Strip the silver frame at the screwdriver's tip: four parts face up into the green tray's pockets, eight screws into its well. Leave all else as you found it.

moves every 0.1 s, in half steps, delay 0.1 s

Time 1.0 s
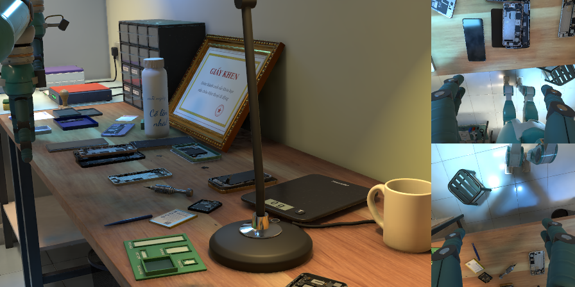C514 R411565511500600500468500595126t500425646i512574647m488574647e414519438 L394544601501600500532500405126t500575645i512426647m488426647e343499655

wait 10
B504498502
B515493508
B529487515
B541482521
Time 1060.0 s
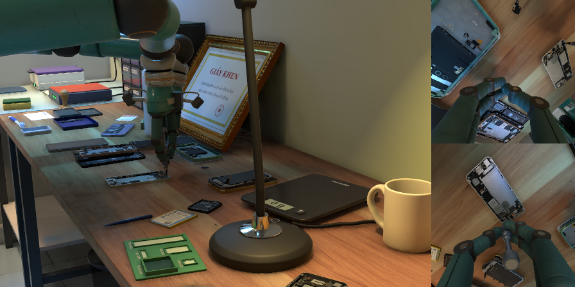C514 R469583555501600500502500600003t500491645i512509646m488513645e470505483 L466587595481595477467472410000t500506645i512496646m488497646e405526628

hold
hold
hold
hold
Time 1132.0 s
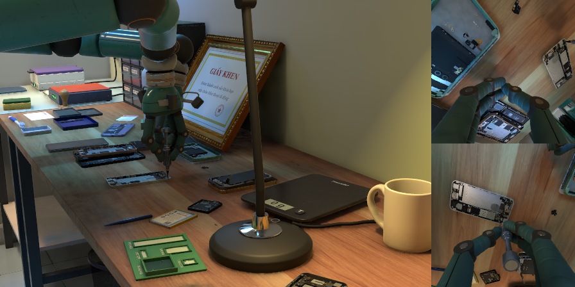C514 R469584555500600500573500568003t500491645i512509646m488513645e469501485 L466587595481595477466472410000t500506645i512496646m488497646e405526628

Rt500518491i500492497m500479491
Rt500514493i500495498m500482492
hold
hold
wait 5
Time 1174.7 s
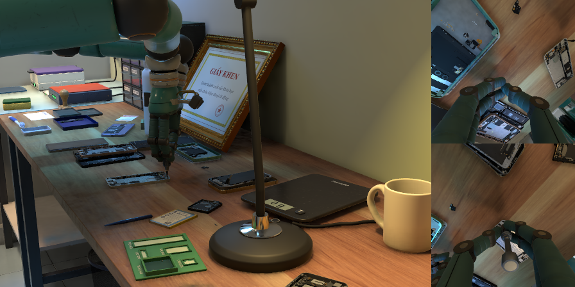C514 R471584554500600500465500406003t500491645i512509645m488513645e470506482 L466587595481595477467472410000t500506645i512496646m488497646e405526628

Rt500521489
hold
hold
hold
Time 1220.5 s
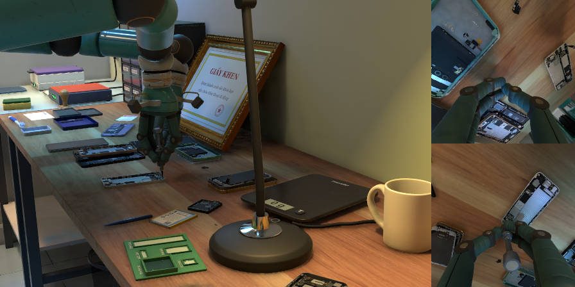C514 R468584553500600500415500552003t500491645i512509646m488513645e469501482 L466587595481595477466472410000t500506645i512496646m488497646e405526628

R500504500498414500500
R500504502498402500500
R500504502500396500500e502510498
R500504502500394500500
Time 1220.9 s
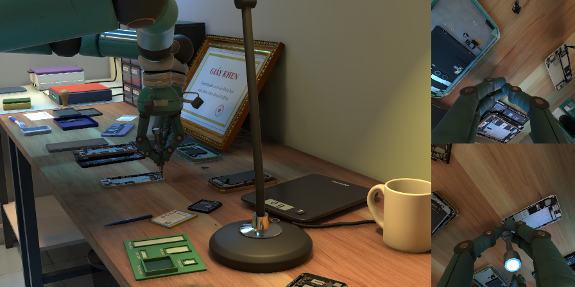C514 R468584553500600500400500491003t500491645i512509646m488513645e469502482 L466587595481595477466472410000t500506645i512496646m488497646e405526629

R500504500498394500500e500502502
R500504500498394500500
R498504502498394500500
R498504500498402500500e501506504
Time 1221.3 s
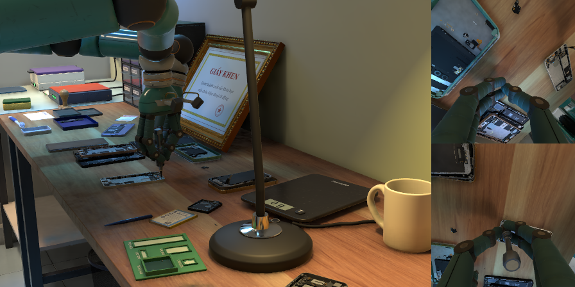C514 R468584554500600500428500431003t500491645i512509646m488513645e469502483 L466587595481595477466472410000t500506645i512496646m488497646e405526629

R498504500500436500500
hold
hold
hold
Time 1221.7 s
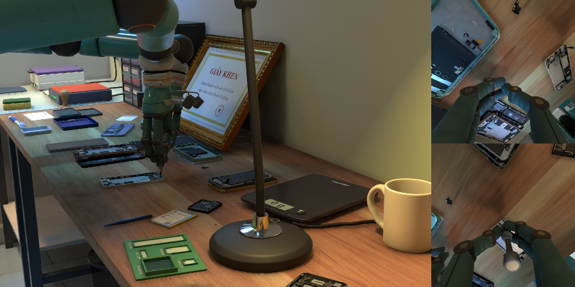C514 R468584554500600500467500406003t500491645i512509646m488513645e469503483 L466587595481595477467472410000t500506645i512496646m488497646e405526628

hold
hold
hold
hold
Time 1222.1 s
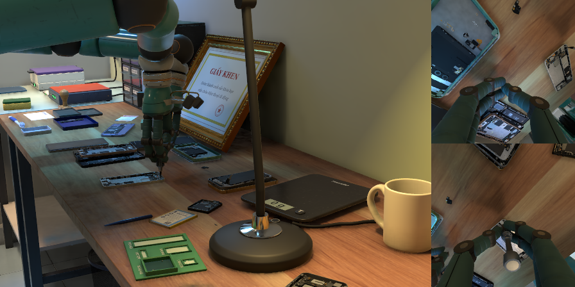C514 R468584554500600500467500406003t500491645i512509646m488513645e469503483 L466587595481595477467472410000t500506645i512496646m488497646e405526628

hold
hold
hold
hold
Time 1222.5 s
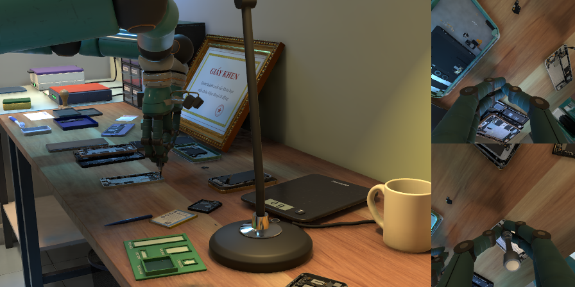C514 R468584554500600500467500406003t500491645i512509646m488513645e469503483 L466587595481595477466472410000t500506645i512496646m488497646e405526628

hold
R500498500
R500496500
R502496500t500518491i500492497m500479490
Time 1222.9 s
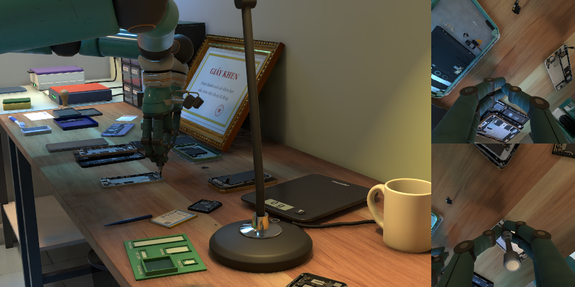C514 R468583554500600500467500406003t500491645i512509646m488513646e469503483 L466587595481595477467472410000t500506645i512496646m488497646e405526628

Rt500514493i500495498m500482492
hold
hold
R502500502
R502502502
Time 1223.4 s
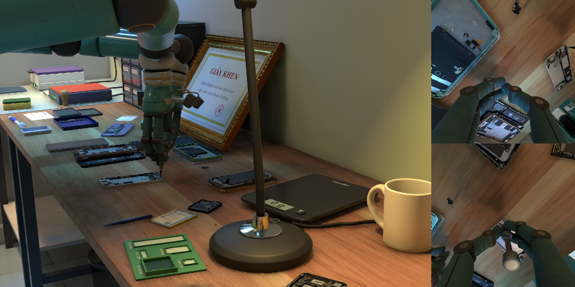C514 R468583554500600500467500406004t500490645i512509646m488513646e469503483 L466587595481595477466472410000t500506645i512496646m488497646e405526628

R500504500
R500506500
hold
R500504500
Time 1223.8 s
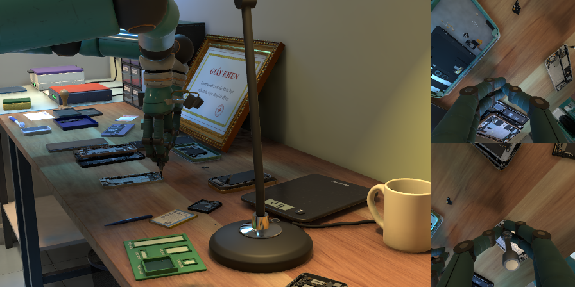C514 R468584554500600500467500406004t500490645i512509646m488513646e469503483 L466587595481595477467472410000t500506645i512496646m488497646e405526628

hold
hold
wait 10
R500494500
R500492500
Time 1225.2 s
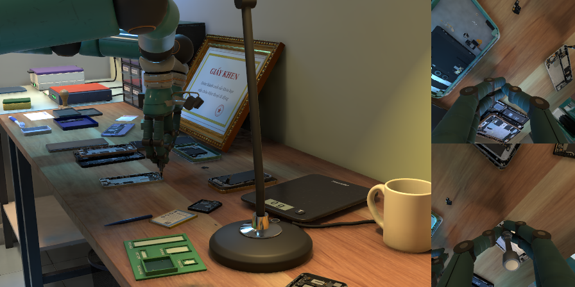C514 R468584554500600500467500406004t500490645i512509646m488513646e469503483 L466587595481595477467472410000t500506645i512496646m488497646e405526628

R500492500
hold
R498500500
hold
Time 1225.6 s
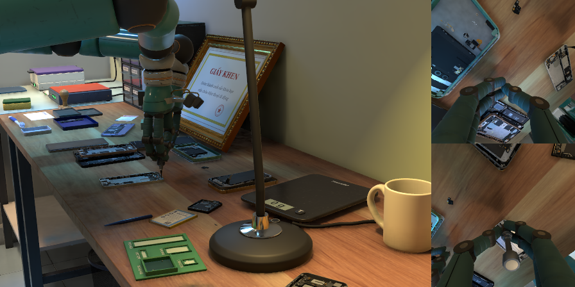C514 R468583554500600500467500406004t500490645i512509646m488513646e469503482 L466587595481595477467472410000t500506645i512496646m488497646e405526628

R498502500
R500502500
R500504500
R500504500
R500504500
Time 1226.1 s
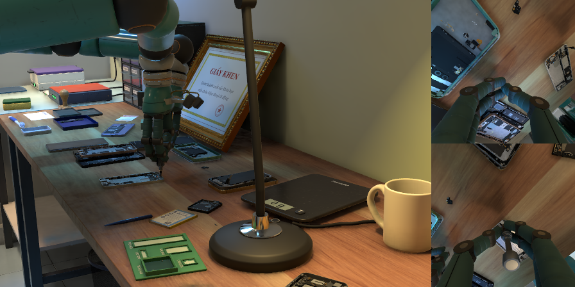C514 R468583554500600500467500406004t500490645i512509646m488513646e469503483 L466587595481595477467472410000t500506645i512496646m488497646e405526628

R500506500
Rt500516492i500493497m500481491
Rt500518490i500491496m500479490
Rt500520489i500490496m500477489
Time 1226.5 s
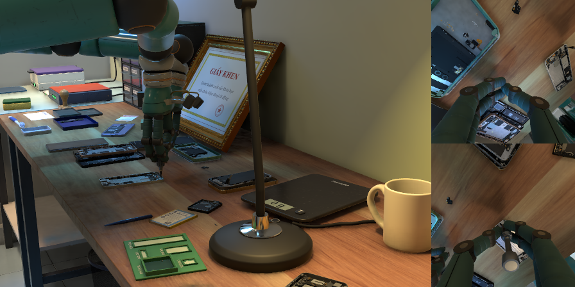C514 R468584554500600500467500406003t500491645i512509646m488513645e469503483 L466587595481595477467472410000t500506645i512496646m488497646e405526628

hold
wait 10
R500502498
R500498498
hold
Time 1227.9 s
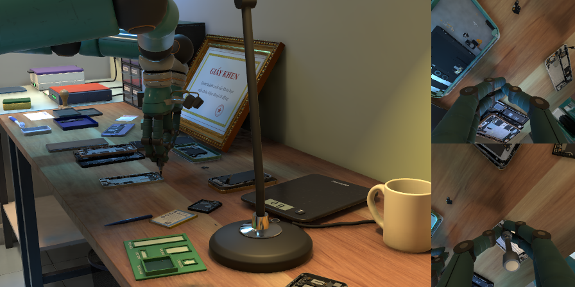C514 R468583554500600500467500406003t500491645i512509646m488513645e469503482 L466587595481595477467472410000t500506645i512496646m488497646e405526628

Rt500518491i500492497m500479490
R500502500t500514494i500495498m500482492
hold
R500504500
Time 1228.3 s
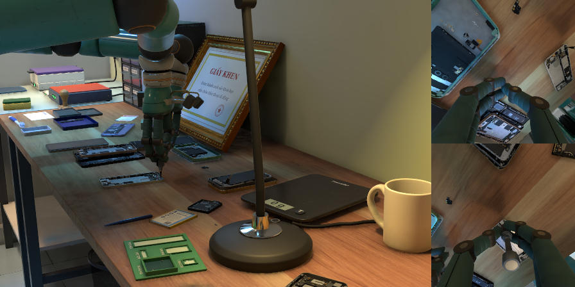C514 R468583554500600500467500406004t500490645i512509646m488513645e469503482 L466587595481595477466472410000t500506645i512496646m488497646e405526628

hold
R500504500t500516493i500494498
Rt500518491i500492497m500480491
Rt500520490i500491496m500478490
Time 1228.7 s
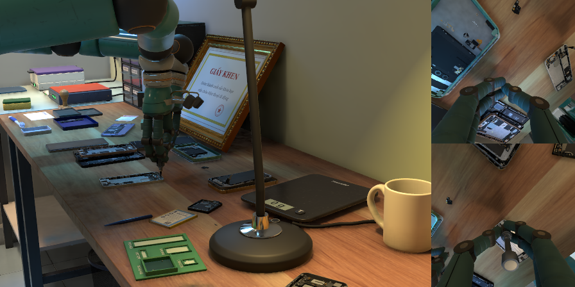C514 R468584554500600500467500406004t500490645i512509646m488513645e469503482 L466587595481595477467472410000t500506645i512496646m488497646e405526628

Rt500521488i500490495m500478489
Rt500521489
Ri500490496
hold
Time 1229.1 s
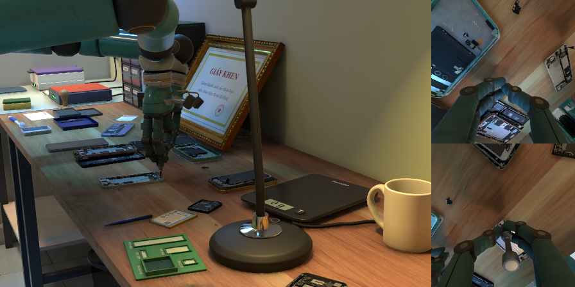C514 R468584554500600500467500406003t500491645i512509646m488513645e469503483 L466587595481595477467472410000t500506645i512496646m488497646e405526628

hold
hold
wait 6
R500502500
R500500500
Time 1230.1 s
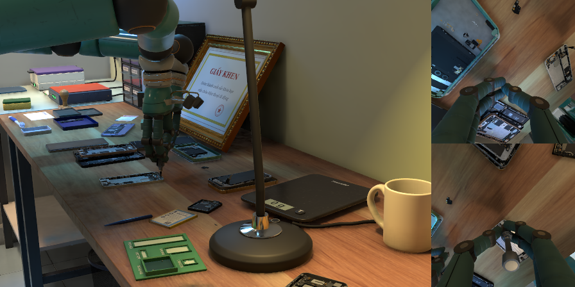C514 R468584554500600500467500406003t500491645i512509646m488513645e469503483 L466587595481595477466472410000t500506645i512496646m488497646e405526628

R500498500
R500496500t500518490i500492496m500479490
R500492500t500514493i500495498m500482492
R500488500
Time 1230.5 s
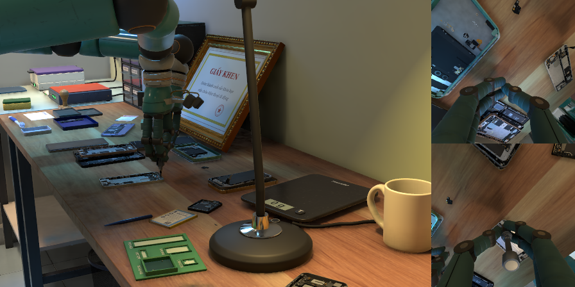C514 R468583554500600500467500406003t500491645i512509646m488513645e469503482 L466587595481595477466472410000t500506645i512496646m488497646e405526628

R500486500500506500500
R500490498500542500500
R502496498500580500500e498488500
R502500498500598500500
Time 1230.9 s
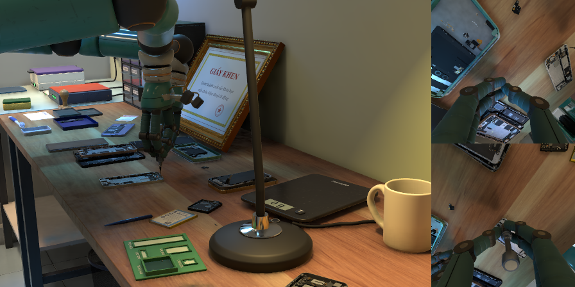C514 R468581554500600500441500420004t500490645i512509646m488513645e469501482 L466587595481595477467472410000t500506645i512496646m488497646e405526628

R500500498500602500500t500516492i500493497m500481491
R499502496500602500500t500519490i500491496m500479490e499494496
R499500496500602500500t500521489i500490496m500478489
R497498496502602500500e498490500
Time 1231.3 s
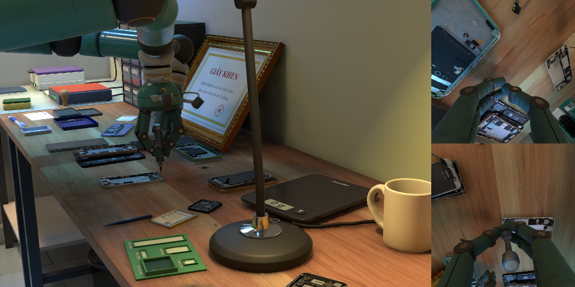C514 R468581553500600500402500482003t500491645i512509646m488513645e469500482 L466588595481595477467472410000t500506645i512496646m488497646e405526629

R497498496502602500500
R498500498500602500500
R498502498500604500500e499492504
R498500500500604500500
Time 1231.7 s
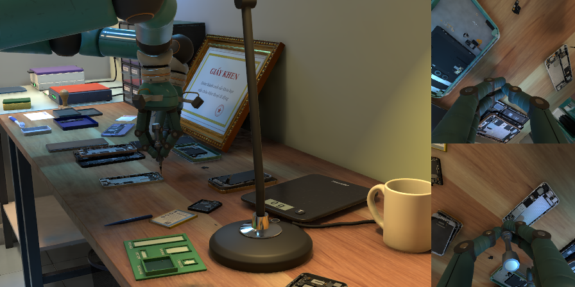C514 R467581553500600500416500554003t500491645i512509646m488513645e469498482 L466587595481595477467472410000t500506645i512496646m488497646e405526628

R498498498502602500500e498488502
R496500501502602502500
R496500501502602502500
R496500501500602500500e499492506
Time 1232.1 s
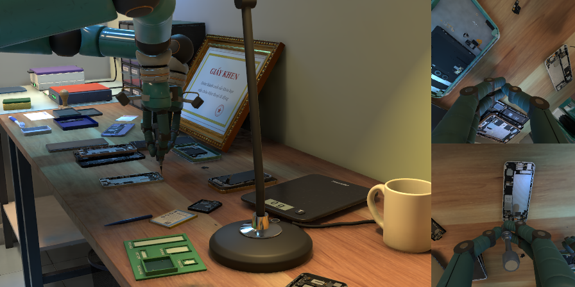C514 R467581553500600500476500597003t500491645i512509646m488513645e468497482 L466587595481595477466472410000t500506645i512496646m488497646e405526629

R498500502500596500500
R498500502500562500500
hold
Rt500518491i500492497m500479491
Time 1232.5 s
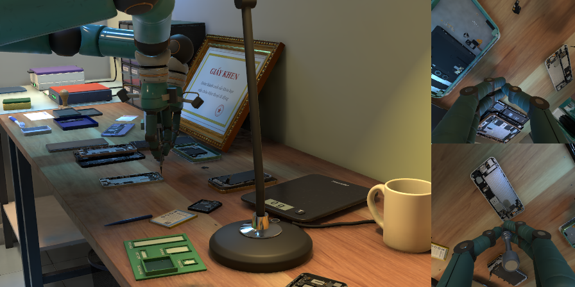C514 R466581553500600500522500598003t500491645i512509646m488513645e468496483 L466587595481595477467472410000t500506645i512496646m488497646e405526628

Rt500514493i500495498m500482492
hold
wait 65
R500500502500538500500e499492504
R499500504502576500500
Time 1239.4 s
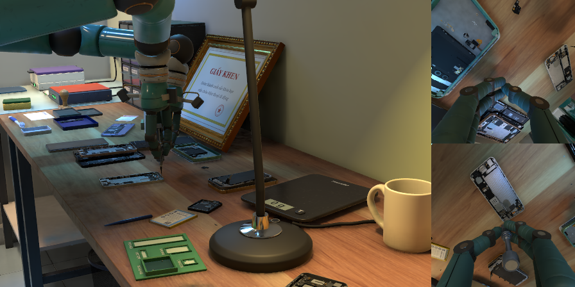C514 R466581553500600500524500597004t500490645i512509646m488513646e468496483 L466587595481595477467472410000t500506645i512496646m488497646e405526628

R499498504502590500500e497488507 Le500500500
R498500502500590500500t500516492i500493497m500481491
R501498504500590500500t500519490i500491496m500479490
R503500504502590500500t500521489i500489495m500478489e497492507
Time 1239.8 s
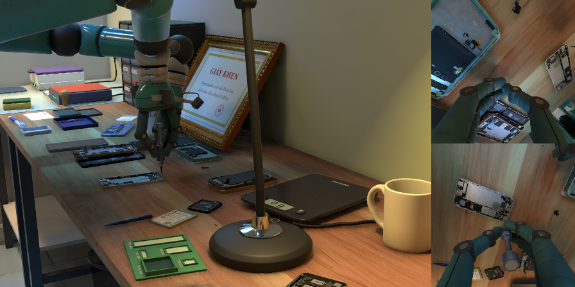C514 R466581554500600500583500555003t500491645i512509646m488513646e467494485 L466587595481595477467472410000t500506645i512496646m488497646e405525628

R503500504502590500500
R503498504500590500500i500490496e495486509
R503498504500592500500
R502500502502592500500
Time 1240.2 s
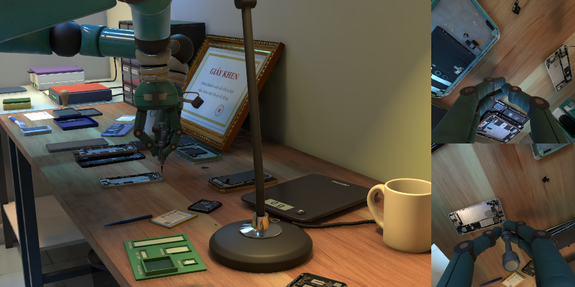C514 R467581554500600499600500491003t500491645i512509646m488513645e467491487 L466587595481595477466472410000t500506645i512496646m488497646e405526629

R504500501502590500500e497490505
R504500501502590502500
R502500500500590502500
R502502500500584500500e495488509
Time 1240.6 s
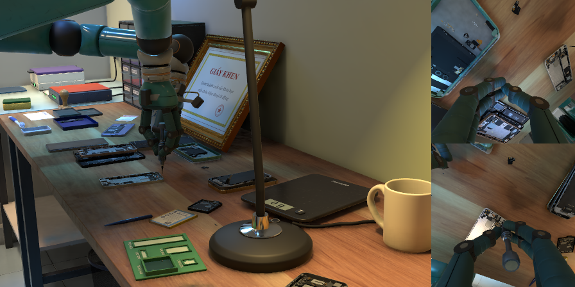C514 R467581554500600500573500431003t500491645i512509646m488513645e466490487 L466587595481595477467472410000t500506645i512496646m488497646e405526628

R500504500500554498500
R498510500
R498512500t500518490i500492496m500479490
R500510500t500514493i500495498m500482492
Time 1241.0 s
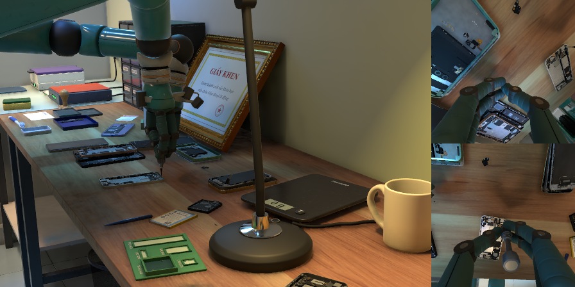C514 R467583555500600500555499416003t500491645i512509646m488513645e466489489 L466587595481595477467472410000t500506645i512496646m488497646e405526628

R500508500
R500506500
R500504500
hold
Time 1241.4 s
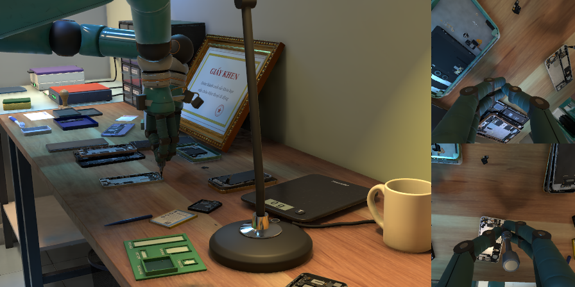C514 R467584555500600500555499416004t500490645i512509646m488513646e466490489 L466587595481595477466472410000t500506645i512496646m488497646e405526628

hold
R500500500
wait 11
R500496500
R500492500
R500492500
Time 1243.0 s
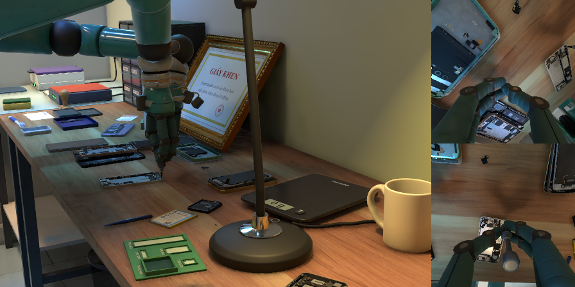C514 R467584555500600500555499416004t500490645i512509646m488513646e466490489 L466587595481595477467472410000t500506645i512496646m488497646e405526628

hold
R498500498
R497500496
hold
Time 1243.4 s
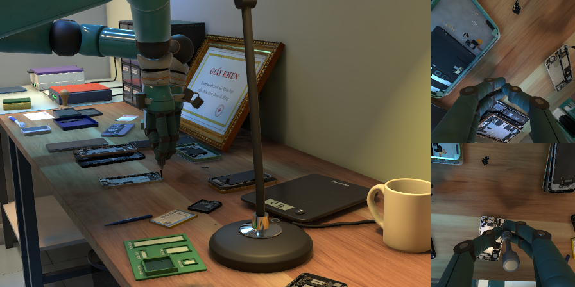C514 R467583554500600500555499416004t500490645i512509646m488513646e466489489 L466587595481595477467472410000t500506645i512496646m488497646e405526628

R500502500
R500506500
hold
R500504500
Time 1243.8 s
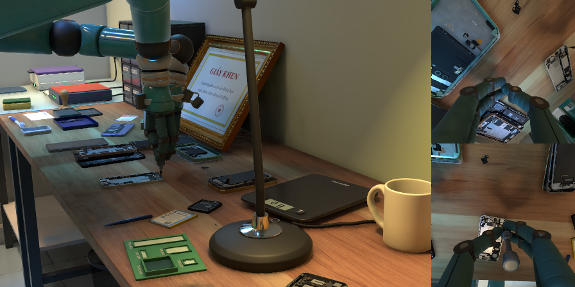C514 R467584554500600500555499416004t500490645i512509646m488513646e466489489 L466587595481595477467472410000t500506645i512496646m488497646e405526628

R500504500
hold
Rt500516492i500493497m500481491
Rt500519490i500491496m500479490
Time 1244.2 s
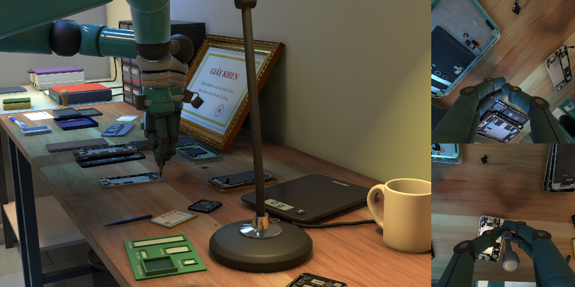C514 R467584554501600500555499416004t500490645i512509646m488513645e466490489 L466587595481595477467472410000t500506645i512496646m488497646e405526628

Rt500521489i500490496m500478489
hold
hold
hold
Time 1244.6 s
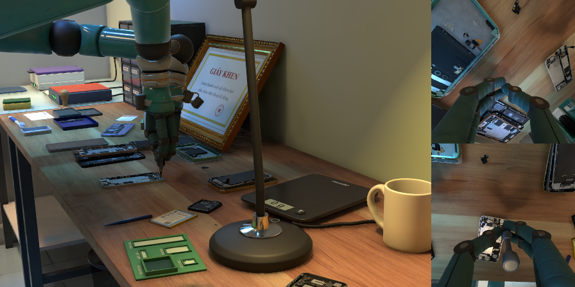C514 R467584554501600500555499416003t500491645i512509646m488513645e466490489 L466587595481595477467472410000t500506645i512496646m488497646e405526628

hold
hold
hold
hold
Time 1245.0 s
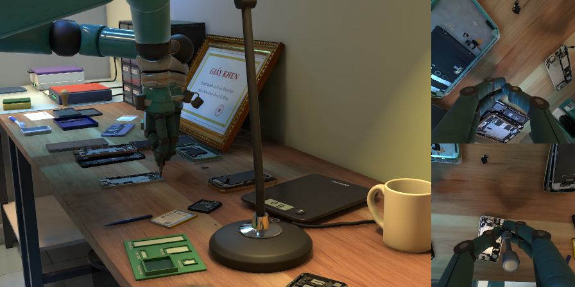C514 R467584554501600500555499416003t500491645i512509646m488513645e466490489 L466587595481595477466472410000t500506645i512496646m488497646e405526628

hold
hold
hold
R500500500
